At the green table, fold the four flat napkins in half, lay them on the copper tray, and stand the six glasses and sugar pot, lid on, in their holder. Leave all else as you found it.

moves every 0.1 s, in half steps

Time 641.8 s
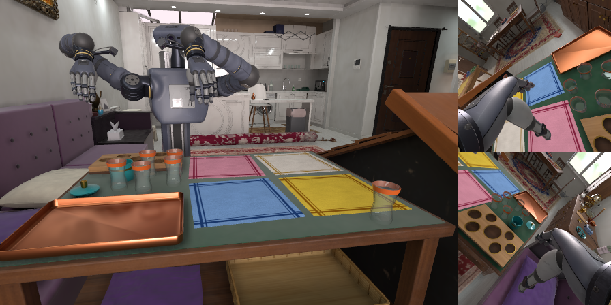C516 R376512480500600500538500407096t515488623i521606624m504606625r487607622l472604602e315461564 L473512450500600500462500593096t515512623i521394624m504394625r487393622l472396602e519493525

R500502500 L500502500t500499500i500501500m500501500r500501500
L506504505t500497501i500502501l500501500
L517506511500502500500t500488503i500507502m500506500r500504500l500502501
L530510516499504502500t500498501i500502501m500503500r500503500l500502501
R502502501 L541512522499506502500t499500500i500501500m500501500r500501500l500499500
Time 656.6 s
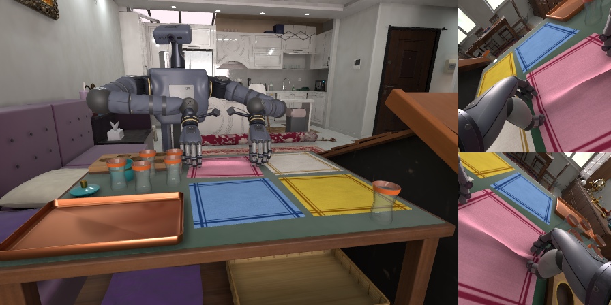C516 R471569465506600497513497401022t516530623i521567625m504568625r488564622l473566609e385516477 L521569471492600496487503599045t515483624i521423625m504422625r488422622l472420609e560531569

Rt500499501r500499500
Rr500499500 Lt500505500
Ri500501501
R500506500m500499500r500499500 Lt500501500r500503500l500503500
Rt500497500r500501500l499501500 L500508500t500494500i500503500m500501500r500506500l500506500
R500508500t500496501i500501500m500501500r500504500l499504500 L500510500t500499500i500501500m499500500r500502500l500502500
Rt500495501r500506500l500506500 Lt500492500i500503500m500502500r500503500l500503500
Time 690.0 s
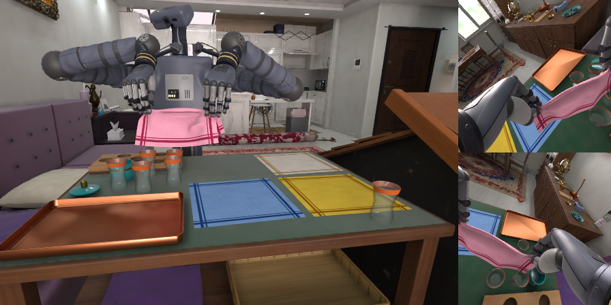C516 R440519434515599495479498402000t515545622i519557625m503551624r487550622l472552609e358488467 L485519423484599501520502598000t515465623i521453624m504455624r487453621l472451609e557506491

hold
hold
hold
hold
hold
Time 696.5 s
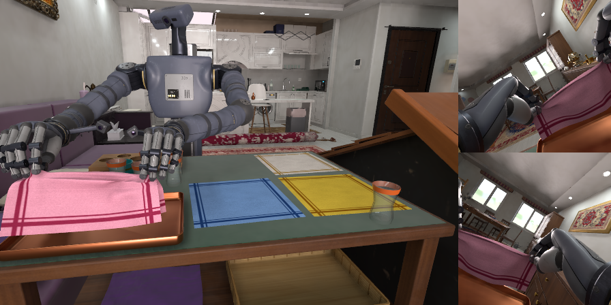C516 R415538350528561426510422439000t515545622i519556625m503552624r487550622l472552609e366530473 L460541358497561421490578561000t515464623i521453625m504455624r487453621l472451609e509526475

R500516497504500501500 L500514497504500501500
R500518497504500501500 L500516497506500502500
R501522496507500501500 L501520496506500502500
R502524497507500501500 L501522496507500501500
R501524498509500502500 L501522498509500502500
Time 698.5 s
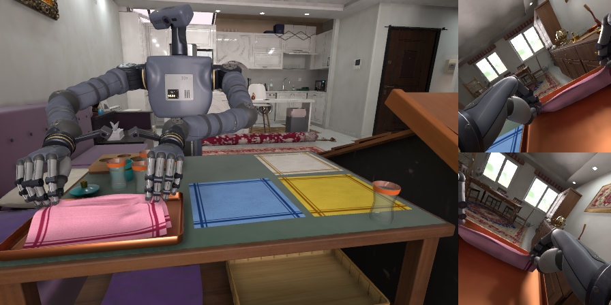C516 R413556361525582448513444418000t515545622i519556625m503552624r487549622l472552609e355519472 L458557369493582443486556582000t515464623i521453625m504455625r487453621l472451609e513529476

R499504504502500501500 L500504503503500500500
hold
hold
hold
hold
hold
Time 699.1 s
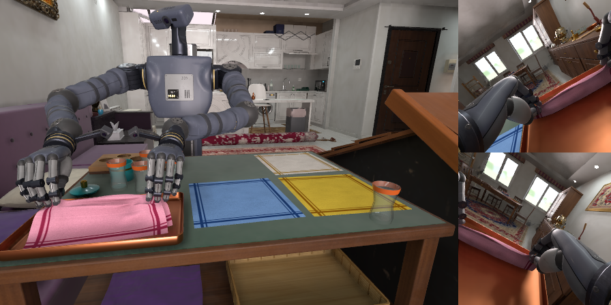C516 R413556362524583449513445418000t515545622i519556625m503552624r487549622l472552609e354518472 L458558369493583444486555583000t515464623i521453625m504455625r487453621l472451609e514528476

R500504503 L500504503
R501508506503500500500 L499506504502500501500
R498512509504500501500 L499508507504500501500
R500512510504500501500 L500510510504500501500
R498514512507500501500 L500512513506500502500
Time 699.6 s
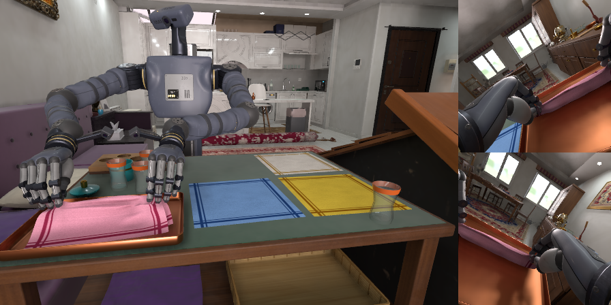C516 R413559364524584452514448416000t515546622i519556625m503552624r487549622l472552609e353518473 L458559371493584447486552584000t515464623i521453625m504455625r487453621l472451609e514529476

R499516514507498501500 L497514513507500501500
R499516514507498501500 L496514515507500501500
R497516513507500501500 L496514515507500501500
R497516513507500501500 L499514514507500501500
R499518514509500502500 L499514514506500502500
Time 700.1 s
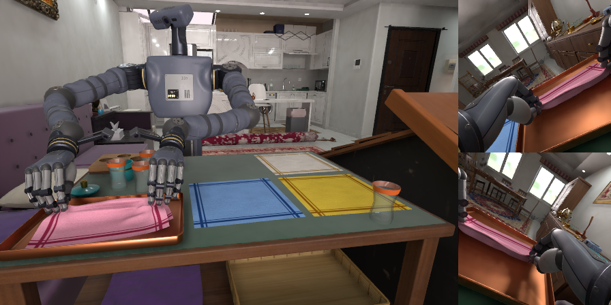C516 R412563368524588458514454412000t515546622i519556625m503552624r487549622l472552609e351516473 L457563375492588452486546588000t515464623i521453625m504455625r487453621l472451609e516530477

R499516514509500502500 L499516514508500503500
R498516516506500502500 L499516514507500501500
R497514513506500502500 L498514512507500501500
R498512512507500501500 L497512510507500501500
R499508507 L498510509
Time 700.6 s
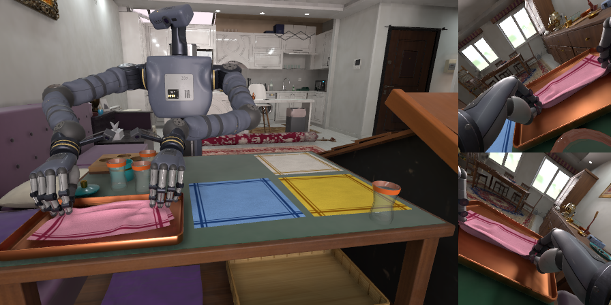C516 R412566372522590464515460410000t515546622i519556625m503552624r487549622l472552609e350514473 L457566379491590458485540590000t515464623i521453625m504455625r487453621l472451609e516531478

R498508506503500500500 L499508507503500500500
R499506504 L500506503
hold
hold
hold
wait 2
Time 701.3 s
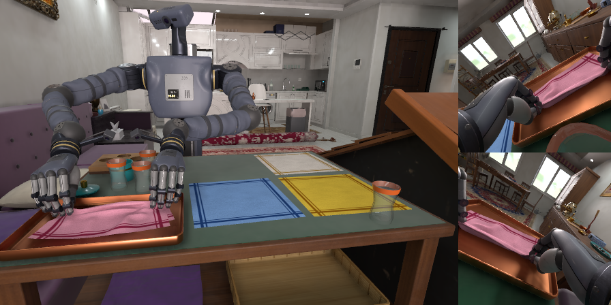C516 R411567372522591465515461409000t515546622i519556625m503552624r487549622l472552609e350514473 L457567380491591459485539591000t515464623i521453625m504455625r487453621l472451609e516531478

R500500500t505527485i500480491m502494497r500502500l500501500 L500500500502500501500t505468484i497518490m501507495r500498501l500499500
R500500500502500501500t503509495i501493496m501503500r500508500l499507501 Lt502484494i499503498m500494499r500491501l499493501
R500500500t500487501i499508499m501514501r500520501l499514501 L502500501t501505501i500486502m500485501r499481501l499482501
R502500501502500501500t498478503i496513500m500516501r500515500l500516500 Lt500513501i499484500m500482501r500480500l500480500
R500500503t500474504i498514501m500515501l501509499 L500500500502500501500t501517502i499479499m501485500l501486499
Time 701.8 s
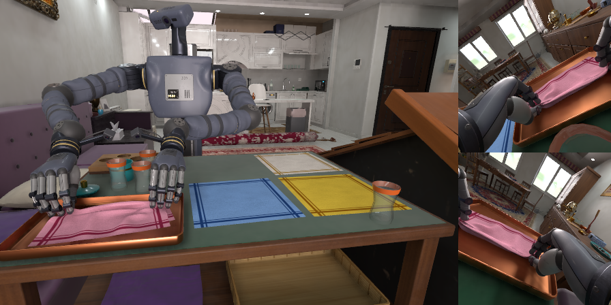C516 R411567372522591465515462409003t516542621i522559624m504560624r487562622l472562610e350513473 L457566380490591460485539591003t515463623i521446626m504445625r487440622l471439610e517531478

R500498500t499486502i499508501m500506501r500505499l501507499 Lt500510501i500487499m500489500r501494499l501493499
Rt500496500i500502500 L499498502i500494500
R500500500502500501500 L499498502503500500500i500500501
R500494503504500501500t500501500 L502496501
R500488503504500501500t500499500i500501500m500501500r500502500l500502500 L502490501504500501500t500501500i500499500m500498500r500498500l500498500
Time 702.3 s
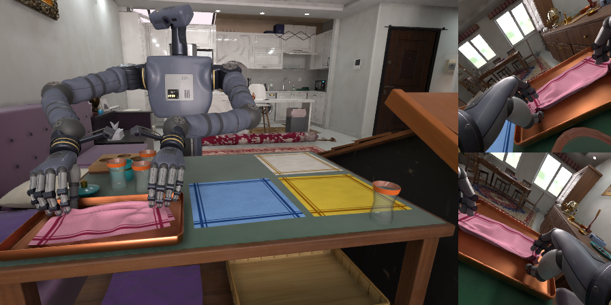C516 R411565373521592467515464408031t515524624i521570625m504570626r487570621l473571609e350511473 L457565380490592462485537592031t515476624i521430626m504431625r488430621l472428609e517530478

R499484502504500501500 L502484504507500501500
R498480503507500501500t500497500i500502500m500503500r500503500l500503500 L502478504507500501500t500502500i500498500m500497500r500497500l500497500
R499478504509500502500t500498500i500502500e498460493 L502478504507500501500
R499478504509500502500t500497500i500503500m500503500r500502500l500503500e499460494 L502478504509500502500t500503500i500498500m500498500r500498500l500498500e507474491
R499478504509500502500i500502500 L502476504509500502500i500498500
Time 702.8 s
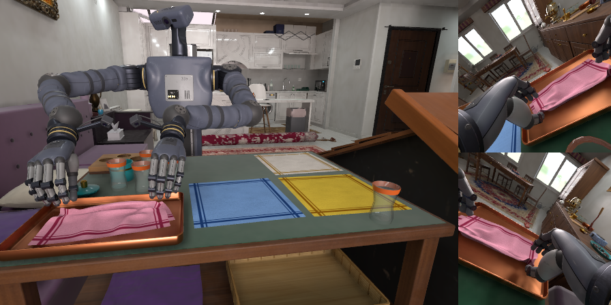C516 R411560374520594473516470406036t515521624i521572625m504573626r487573621l473575609e349504471 L457560381489594468484530594036t515478624i521428625m504427625r488427622l472425609e518526476

R498476503509500502500t500497500i500503500m500502500r500502500l500503500 L503476505507500501500t500503500i500497500m500498500r500497500l501498500
R499474504509500502500 L503474505509500502500
R502468504509500502500t500497500i500503500m500503500r500504500l500503500 L505470504510500500500t500503500i500497500m500496500r500496500l500496500
R505462504510500503500 L509462505511500499500t500503500
R505456504513500506500t500497500i500503500m500503499r500503500l500503500 L512456504514500498500t500504500i500497500m500497500r500497500l500497500
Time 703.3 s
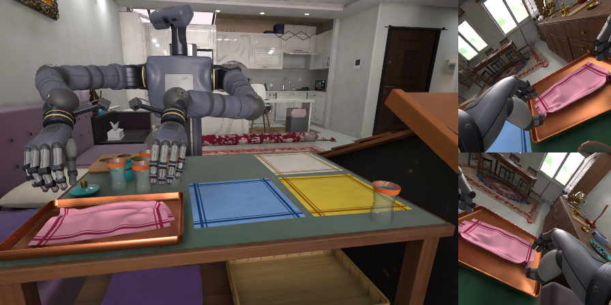C516 R411551375518597482516479404044t515517624i521576625m504576626r487577621l473579609e350497470 L459551383488597477484521596044t515482624i521424625m504423625r488423622l472421609e519521474

R505456504511500506500 L512458504514500498500l500498500
R503462502509500505500t500497500i500502500m500502500r500502500l500502500e511464496 L510462503511498499500i500497500m500498500r500498500l500498500
R503472502509500505500 L506472502508498499500t500501500i500498500
R503480502 L504482501506500499500
R502492501502500501500 L503490500
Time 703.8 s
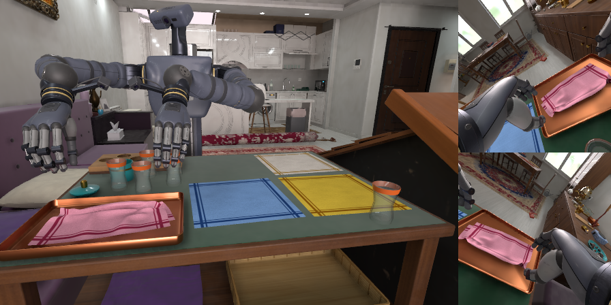C516 R412542376514598490517487402049t515514624i521579625m504579625r487579621l473581609e353490469 L461542384489598486484512598049t515485624i521421625m504421625r488420621l472418609e518514472

hold
hold
hold
R501508496502500501500t500509500i500492500m500491500r500492500l499492500 L500508497t500491500i500508500m500508500r500508500l500507500
R500514490503500500500t500513500i500488500m500488500r500488500l499488500 L499514494503500500500t500488500i500512500m500512500r500512500l500511500
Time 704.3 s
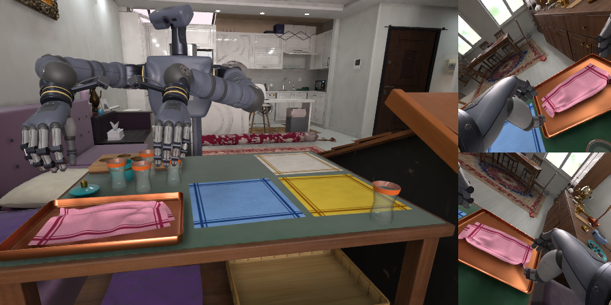C516 R412541376513599491517488402046t515516624i521577625m504577626r487578621l473580609e354490469 L461541384489598486484512598046t515484624i521422625m504422625r488422622l472420610e518514472

R504520485503500500500t500512500i500488500m500488500r500488500l500488500 L499520489t500488500i500512500m500512500r500512500l500511500
R504524482503502500500t500510500i500489500m500493500r500489500l500490500 L497524485503500500500t500490500i500511500m500511500r500511500l500511500
R505528478504502501500t500503500i500495500m500494500r500495500l500495500 L496530482504500501500t500497499i500503499m500501500r500506500l500506500
R504532475504500501500t500503500i500496500r500496500l500496500 L498532480504500501500t501484495i500509497m501504498r500504500l500505500
R504534475504500501500t500499500i500499500m500499500 L496534479504500501500t500498500i500501500m500501500
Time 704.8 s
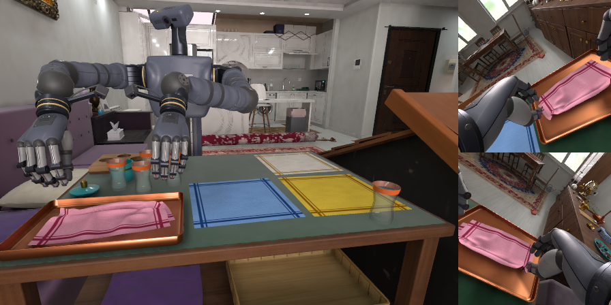C516 R413548370513599494516492402019t515529624i521563625m504563626r487563622l472565609e361495466 L460548380489599490484508598016t515468623i521437624m504435625r488437622l472435610e513515471

R504532475504500501500t501509498i500494499m500498499 L496534479506500499500t501489497i500507499m500505499
R505532474504500501500t500503500i500499500m500499500 L495532481506500499500t502480492i499512496m500507498
R504534475504500501500t501507498i500496499m500497499 L496532482504500501500t500502500i500499500m500500501
R505532478504502501500t501515495i499493497m500495498 L498534483t501495499i500502500m500502500
R504532482504502501500t500498501i500502500m500501500 L498534486503500500500t499513505i501494502m500497502
